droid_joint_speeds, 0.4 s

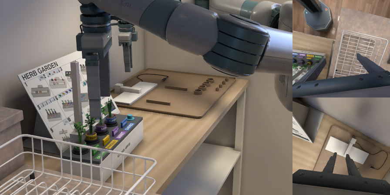R joints 98 56 -101 74 -90 90 21, 663 -539 151, -2 -10 -99, -7 -99 10, 38. L joints 113 53 -95 87 103 -104 35, 624 399 332, 0 0 -100, 0 100 0, 128. Torso joints 719. Base. Camera 440 1409 697, 7 -94 -33, -100 -7 -2

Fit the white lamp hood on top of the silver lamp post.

[-0.23, 0.04, -0.03, -0.34, 0.17, -0.29, 0.07, 0.70, 0.00, 0.00, 0.00, 0.00, 0.00, 0.00, 0.00, 0.00, 0.001, 0.000, 0.000, 0.000]
